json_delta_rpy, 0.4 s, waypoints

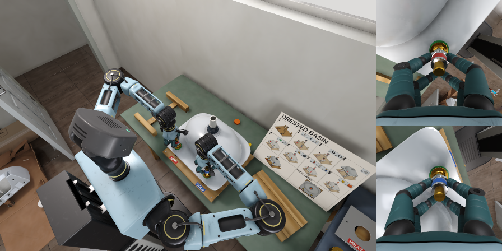R 350 -93 162, 0 0 -100, -89 46 0, 22, tips 19 -19 131, 19 20 131, -19 9 128, -19 -10 128. L 331 128 161, 0 0 -100, -85 -52 0, 21, tips 18 18 131, 19 -19 131, -19 -7 127, -19 7 127. Base. Camera 86 -344 1013, 35 47 -81, 73 -68 -7

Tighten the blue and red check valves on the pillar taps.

{"right": {"position": {"x": 9.7, "y": -12.2, "z": -0.8}, "rotation": {"roll": -0.1, "pitch": 0.0, "yaw": -51.1}, "grip": 0.07, "thumb": {"thumb_x": 0.0, "thumb_y": 10.0, "thumb_z": -3.1}, "index": {"index_x": -1.0, "index_y": -13.9, "index_z": -5.0}, "middle": {"middle_x": 0.0, "middle_y": -3.5, "middle_z": -2.1}, "ring": {"ring_x": 0.0, "ring_y": 3.7, "ring_z": -1.8}}, "left": {"position": {"x": 17.8, "y": 1.0, "z": -0.6}, "rotation": {"roll": 0.4, "pitch": 0.4, "yaw": -59.0}, "grip": 0.06, "thumb": {"thumb_x": 0.2, "thumb_y": -9.0, "thumb_z": -3.0}, "index": {"index_x": 1.0, "index_y": 13.0, "index_z": -5.0}, "middle": {"middle_x": 0.0, "middle_y": -0.8, "middle_z": 0.1}, "ring": {"ring_x": 0.0, "ring_y": 0.6, "ring_z": -0.4}}}
